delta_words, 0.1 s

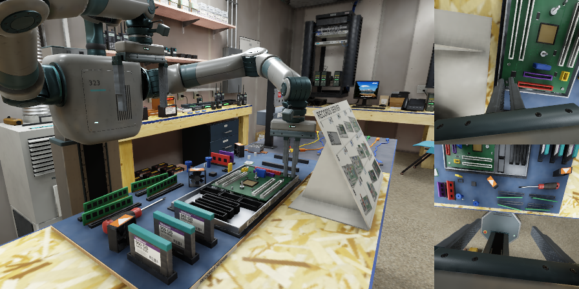R -209 70 745, 0 100 0, -63 0 -78, 128. L 229 283 765, 0 100 0, -94 0 33, 12. Camera 325, 0 24 97, 100 0 0

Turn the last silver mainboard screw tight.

R right 0 L down 1 cw 3 close 12
